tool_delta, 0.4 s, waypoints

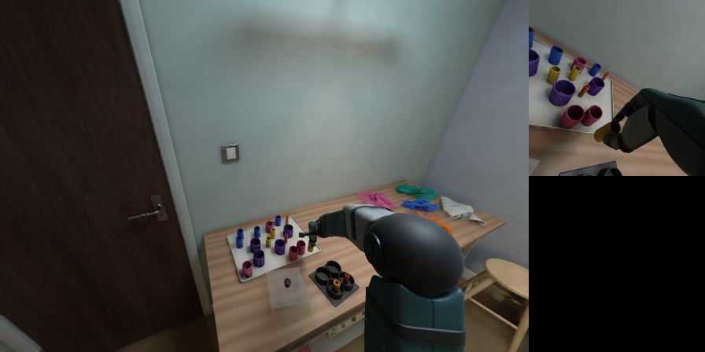R 210 607 572, 0 100 3, 9 -3 100, 11, tips 15 28 125, 15 64 125, 6 45 64. Base. Camera 1530, 0 44 90, 100 0 0

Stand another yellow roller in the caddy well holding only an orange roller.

R415446498500499519489t501508498i501494499m500500500 B500500500
